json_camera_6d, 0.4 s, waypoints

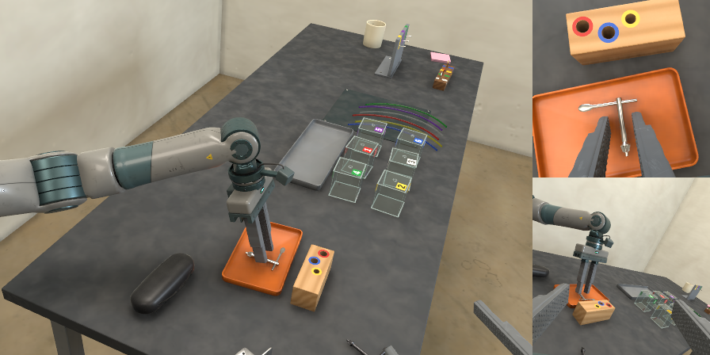R 231 211 708, -36 -51 78, 90 -40 16, 128. L -5 153 1101, 17 85 49, -34 52 -78, 28. Camera 791, 9 -81 -58
{"right": {"position": [0.231, 0.211, 0.708], "rotation": [-0.230, -0.763, -0.604, 0.903, -0.399, 0.160], "gripper": 0.128}, "left": {"position": [-0.005, 0.153, 1.101], "rotation": [0.925, 0.037, -0.378, -0.340, 0.520, -0.783], "gripper": 0.028}}

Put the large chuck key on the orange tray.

{"right": {"position": [0.230, 0.211, 0.707], "rotation": [-0.232, -0.763, -0.604, 0.903, -0.400, 0.159], "gripper": 0.128}, "left": {"position": [-0.008, 0.088, 1.061], "rotation": [0.925, 0.035, -0.379, -0.341, 0.520, -0.783], "gripper": 0.028}}
